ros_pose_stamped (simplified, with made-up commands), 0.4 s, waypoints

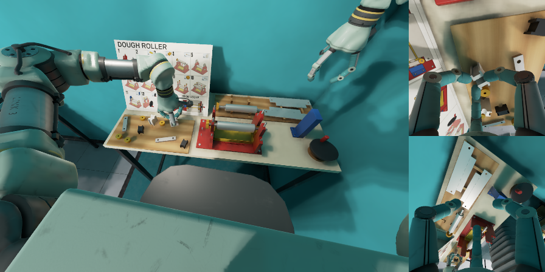R 622 -318 231, 0 0 -100, -100 -5 0, 66, tips 0 -41 147, 36 21 146, -36 20 146. L 480 226 37, 0 0 -100, -90 -44 0, 22, tips 0 22 132, 15 -10 132, -13 -10 131. Base. Camera 97 12 511, 56 10 -83, 18 -98 0
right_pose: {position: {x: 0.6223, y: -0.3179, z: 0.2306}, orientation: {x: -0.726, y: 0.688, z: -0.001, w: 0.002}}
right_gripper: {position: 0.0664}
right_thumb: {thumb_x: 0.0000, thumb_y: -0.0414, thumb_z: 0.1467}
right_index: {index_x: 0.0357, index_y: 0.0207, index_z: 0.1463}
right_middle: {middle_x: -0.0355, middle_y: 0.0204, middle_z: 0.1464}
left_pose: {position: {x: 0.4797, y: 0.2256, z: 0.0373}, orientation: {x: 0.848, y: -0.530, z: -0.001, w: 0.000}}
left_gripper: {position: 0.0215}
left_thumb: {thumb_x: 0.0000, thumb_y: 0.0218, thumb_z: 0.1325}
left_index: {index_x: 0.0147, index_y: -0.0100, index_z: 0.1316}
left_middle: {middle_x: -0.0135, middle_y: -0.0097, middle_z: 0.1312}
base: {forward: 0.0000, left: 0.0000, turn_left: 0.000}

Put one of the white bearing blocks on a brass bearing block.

right_pose: {position: {x: 0.6223, y: -0.3177, z: 0.2305}, orientation: {x: -0.726, y: 0.688, z: -0.001, w: 0.002}}
right_gripper: {position: 0.0668}
right_thumb: {thumb_x: 0.0000, thumb_y: -0.0405, thumb_z: 0.1462}
right_index: {index_x: 0.0360, index_y: 0.0209, index_z: 0.1464}
right_middle: {middle_x: -0.0359, middle_y: 0.0205, middle_z: 0.1464}
left_pose: {position: {x: 0.4791, y: 0.2243, z: 0.0520}, orientation: {x: 0.848, y: -0.530, z: -0.001, w: 0.000}}
left_gripper: {position: 0.0063}
left_thumb: {thumb_x: 0.0000, thumb_y: 0.0158, thumb_z: 0.1295}
left_index: {index_x: 0.0117, index_y: -0.0040, index_z: 0.1286}
left_middle: {middle_x: -0.0115, middle_y: -0.0047, middle_z: 0.1293}
base: {forward: 0.0001, left: 0.0000, turn_left: 0.000}
